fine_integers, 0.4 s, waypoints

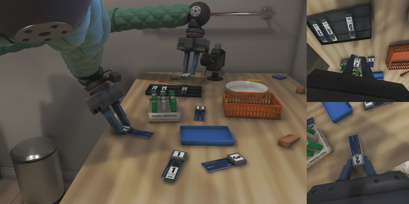R 600 222 17, 49 -17 -85, -33 -94 0, 34. L 816 495 111, -15 -27 -95, 86 -51 1, 21. Base. Camera 723 -441 359, -4 93 -37, 100 4 -2
60013,22241,1739,28949,-4980,8189,3401,81599,49508,11069,25644,14583,-4084,2106,0,0,0

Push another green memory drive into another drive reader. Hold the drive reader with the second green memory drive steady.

60010,22257,1768,28944,-4976,8201,2438,77718,38581,11182,29066,8022,-4614,0,0,3,3
